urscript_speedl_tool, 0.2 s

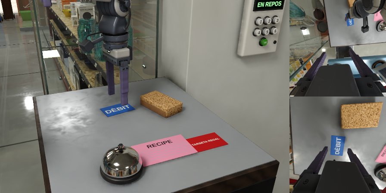R -74 326 704, 0 100 0, 53 0 -85, 67. L -250 81 749, 0 100 0, 39 0 -92, 80. Camera 370, 0 42 91, 100 0 0

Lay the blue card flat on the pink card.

speedl(in_tool([0.002, -0.005, 0.071, 0.00, 0.00, 0.00]), a=5) # right
rq_move(42) # right
speedl(in_tool([0.000, 0.000, 0.000, 0.00, 0.00, 0.00]), a=5) # left
rq_move(0) # left
